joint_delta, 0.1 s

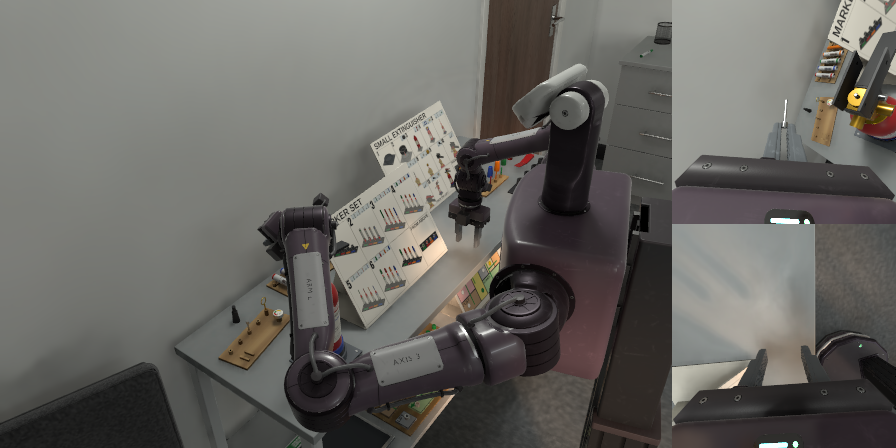R joints 106 94 -131 87 -65 0 8, 323 -580 47, -1 0 -100, -96 26 1, 48. L joints 81 40 -64 107 -60 -29 45, 612 22 370, 70 -43 -57, -66 -9 -75, 8. Torso joints 727. Base. Camera 23 903 1084, 37 -75 -54, -91 -40 -7

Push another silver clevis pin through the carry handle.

R500500500499500501500500 L458539565582432529765492 B500500500
